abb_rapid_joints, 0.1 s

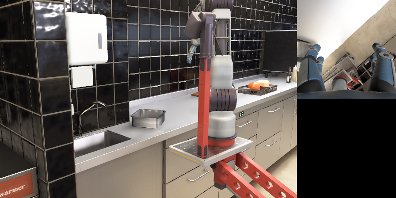R joints 35 3 96 -9 71 91, 663 -307 1230, 5 -22 -97, -55 -82 15, 126, tips 18 -74 147, 18 74 147, -18 74 147, -18 -74 147. Torso joints 400. Base. Camera -465 1014 1337, 76 -61 -21, -63 -78 -1
MoveAbsJ [34.7,3.5,96.4,-9.1,70.5,90.7], vmax, fine, tool0;
g_MoveTo 126.1;
Set_thumb [18.4,-73.7,146.7];
Set_index [18.4,73.6,146.7];
Set_middle [-18.4,73.6,146.7];
Set_ring [-18.4,-73.6,146.7];
Set_torso [399.9];
Set_base [0.0,0.0,0.0];

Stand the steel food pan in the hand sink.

MoveAbsJ [34.4,3.2,99.2,-4.2,67.0,84.0], vmax, fine, tool0;
g_MoveTo 118.2;
Set_thumb [18.4,-66.1,146.7];
Set_index [18.4,65.9,146.8];
Set_middle [-18.4,65.9,146.8];
Set_ring [-18.4,-65.9,146.8];
Set_base [0.0,-0.2,0.0];
